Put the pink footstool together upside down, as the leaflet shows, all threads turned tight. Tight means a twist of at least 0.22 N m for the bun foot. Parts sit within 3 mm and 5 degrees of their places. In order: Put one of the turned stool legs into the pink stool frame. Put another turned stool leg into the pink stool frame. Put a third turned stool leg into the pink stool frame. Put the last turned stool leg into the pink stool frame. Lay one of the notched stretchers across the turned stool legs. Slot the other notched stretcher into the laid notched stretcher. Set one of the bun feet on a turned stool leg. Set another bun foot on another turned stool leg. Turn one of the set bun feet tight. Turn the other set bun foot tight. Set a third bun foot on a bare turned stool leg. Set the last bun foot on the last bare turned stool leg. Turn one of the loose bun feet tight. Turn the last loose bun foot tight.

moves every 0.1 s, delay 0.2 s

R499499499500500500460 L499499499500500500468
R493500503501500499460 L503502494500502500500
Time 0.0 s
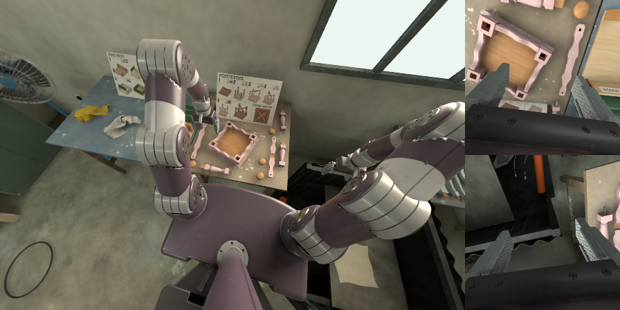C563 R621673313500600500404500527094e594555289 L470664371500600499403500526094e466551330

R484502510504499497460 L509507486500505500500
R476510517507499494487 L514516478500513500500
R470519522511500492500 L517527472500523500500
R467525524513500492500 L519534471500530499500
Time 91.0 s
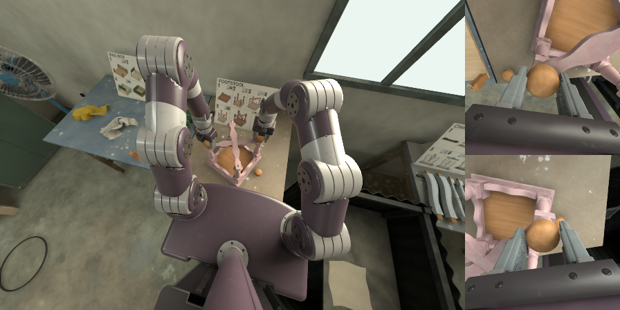C563 R538671363500600500598500479044e545562315 L471671353500600499590500456044e468549328

R500499498500500500490 L500499498501500500490
R500499499500500500490 L500499498501501500490
hold
hold
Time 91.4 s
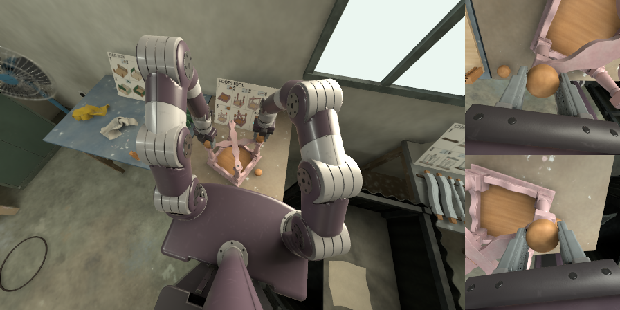C563 R538671363500600500598500481044e545562315 L471671353500600499591500458044e468549328

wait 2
R501500499500523500500 L501499499500523500500
R501500499500546500500 L501499499500546500500
R501500498500555500500 L501499499500555500500
R501500498500556499500 L501499499500555500500
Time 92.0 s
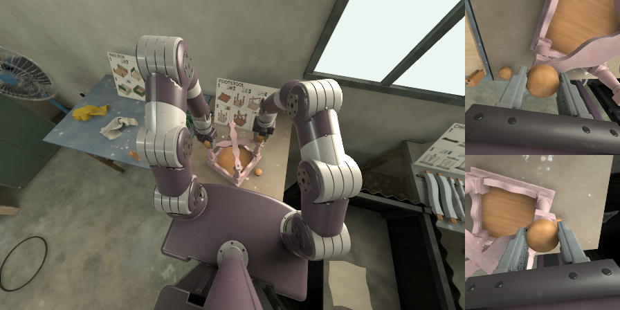C563 R538671363500600500591500459044e545562315 L471671353500600499579499438044e468549328

R501500498500556499500 L501499499500555500500
R501500498500555500500 L500499499500555499500
R501500498499555500500 L500499499500556499500
R500500498499556500500 L501499499500556500500
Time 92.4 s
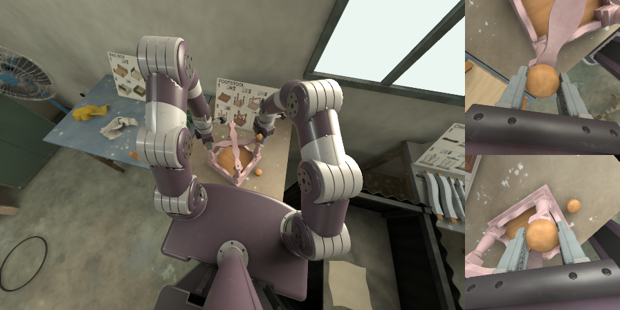C563 R538671363501600500532500405044e545562315 L471671353500600499509499400044e469549328

R500500498499556500500 L501499499500555500500
R500500498499556500500 L501499498500555499500
R500500498499556500500 L500499498500556499500
R500500498500555500500 L500499499500556499500
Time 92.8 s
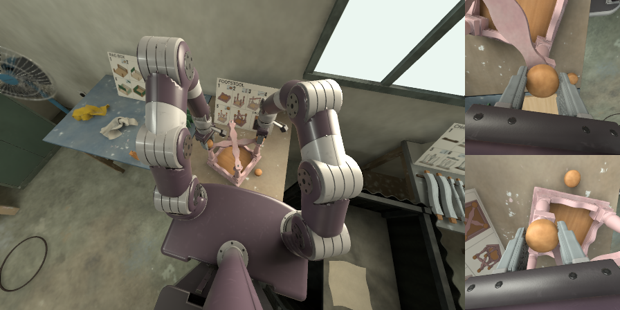C563 R538671362501600500452500412044e544562315 L471671353500600499433499426044e468549328

R500500498500555501500 L501499499500556499500
R500500499500556501500 L501499499501555499500
R500500499500556500500 L501499499501555499500
R500500499500555500500 L501499499500556499500
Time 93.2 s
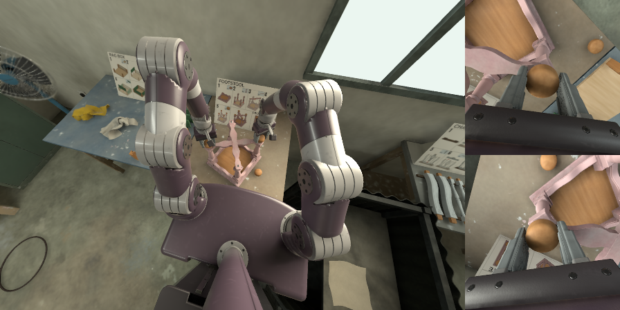C563 R538671362501600500403501475044e545563315 L471671353500600499400500500044e468549328

R500500499500555501500 L501499499500556499500
R500500499500556501500 L501499499500555499500
R500500499500556500500 L501499499500555499500
R500500499500556500500 L501499498500556500500
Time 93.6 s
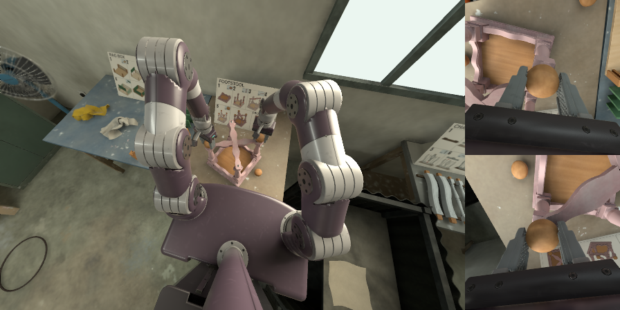C563 R538671362500600499416501554044e545563315 L471671353500600499432501573044e468549327

R500500499500555500500 L501499498500556500500
R501500499500555500500 L501499499499555500500
R501500499500555500500 L500500499499555500500
R500500499500552500514 L500500499500552500513
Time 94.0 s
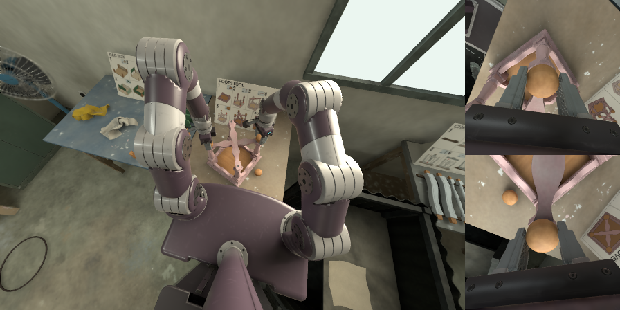C563 R538671363500600500483500599044e545563315 L471671353500600499507501600044e468549327

R500500499500533500500 L500499498500533500500
R500500499500512500500 L501499499500512500500
R501499499
L500499499500500500500
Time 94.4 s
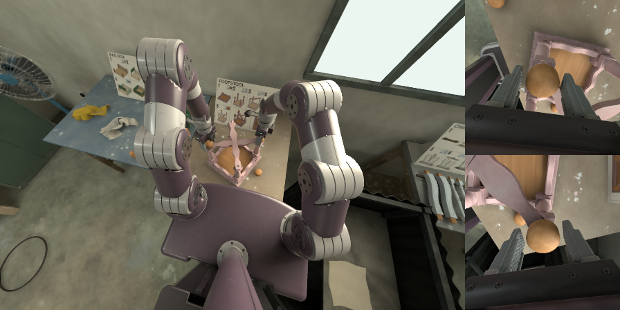C563 R538671362500600500542500591058e545563315 L471671353500600499562501578057e468549327

hold
hold
hold
R500499499500477500500 L501499499500477500500
R500498499500454500500 L501500498501454500500
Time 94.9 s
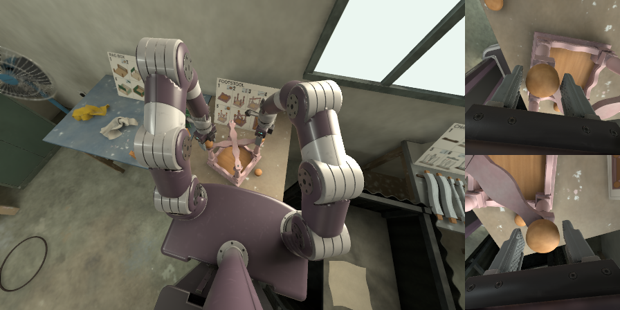C563 R538671362500600500542500591058e545563315 L471671353500600499563501578057e468549327

R500499499500445500500 L501500498501445500500
R500499499500444500500 L501499499500444500500
R501499499500444500500 L501498499500444500500
R501499499500445500500e500501499 L500499499500445500500e501499504
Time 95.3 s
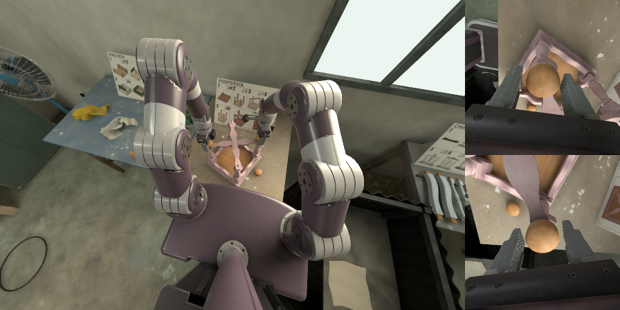C563 R538671362500600499480501598058e544563315 L471671353500600500504500600057e468549327

R501499499500445500500 L500499499500445500500
R500499499500444501500 L501499499500444500500
R500500498500444501500 L501499499500444500500
R501499498500445500500 L501499499500445500500
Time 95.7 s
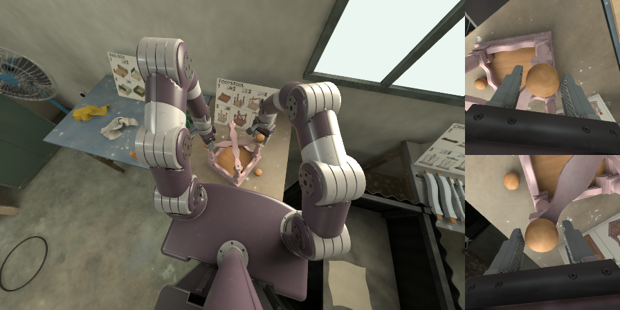C563 R538672363501600500414501551058e545564315 L471672353500600500429501571057e468549328

R501499499501445500500 L500499499500445500500
R501499499501445500500 L500499499500444500500
R501499499500445500500 L501499499500444500500
R501499499500445500500e500498504 L501499499500445500500e501501499
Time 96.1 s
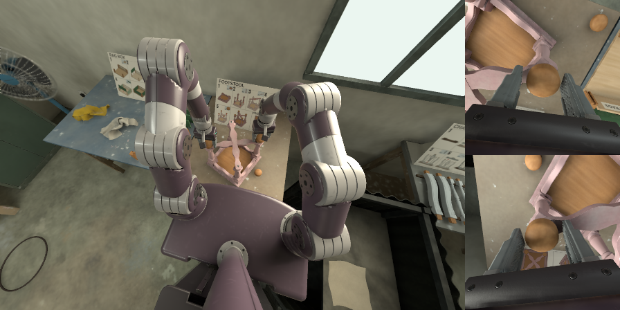C563 R538672363500600500404500472058e545564314 L471672353500600500400500496057e468549328

R501499499500444500500 L500499499500445500500
R500500499500444500500 L500499499500444500500
R500499499500445500500 L501499499500444500500
R500499499501445500500 L501499499500445500500
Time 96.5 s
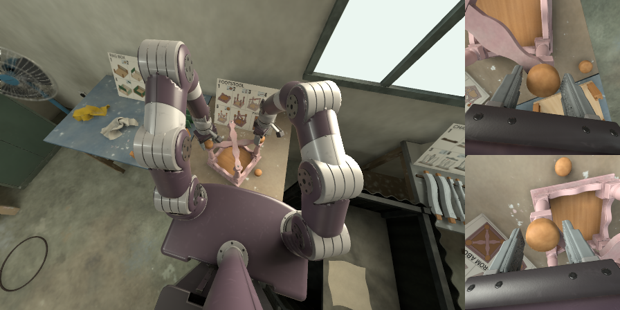C563 R538672363500600500456500410058e545564315 L471672353500600499435499424057e468550327

R501499499501445500500 L500499498500445500500
R501499499500444500500 L500499498500444500500
R500499499500444500500 L501499499500444501500
R500499499500445500500 L501499499500445501500
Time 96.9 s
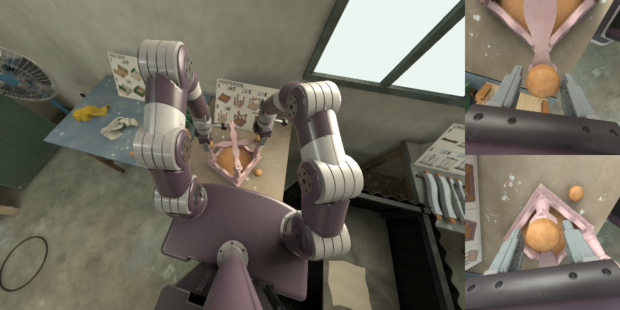C563 R538672363500600500535500406058e545564315 L471672353500600499512499401057e468550327

R500499499500445500500 L501499499501445500500
R501499498500448501460 L500499499501448500460
R501499498501467501460 L500499499500467500460
R501499499501488500460 L500499499500488500460
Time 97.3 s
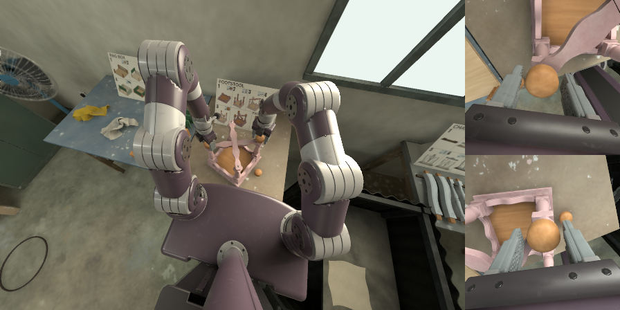C563 R538672363501600499593499462058e544564315 L471672353500600499581499441055e468550327

R500499499500499500490 L500499498500498501490
R500499499500501500490 L500499498500500501490
R500499499500501500490 L501499499500501500490
hold
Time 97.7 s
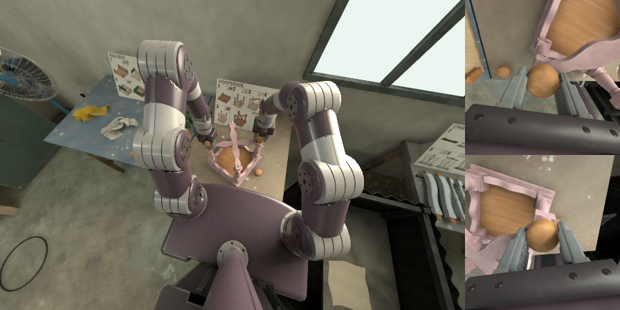C563 R538672363500600500598500481044e545564315 L471672353500600499591499459043e468550327

hold
hold
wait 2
R501500499500522500500 L501499498500523500500
R501500499500545500500 L501500498500546500500
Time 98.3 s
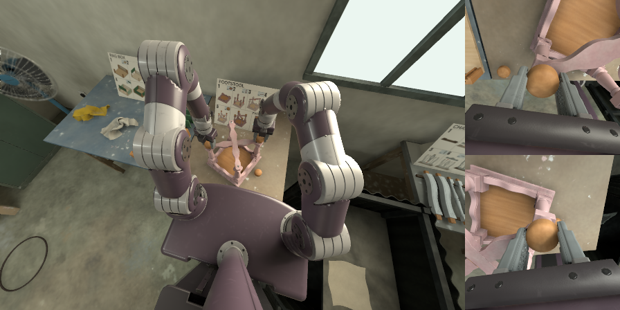C563 R538672363500600500598500480044e544564315 L471672353500600499591499458043e468550327

R501500498500555500500 L501500499500555499500
R501500498500556500500 L501500499500555499500
R501500499500556499500 L501500498500555499500
R501500499500556499500 L501500498500555499500
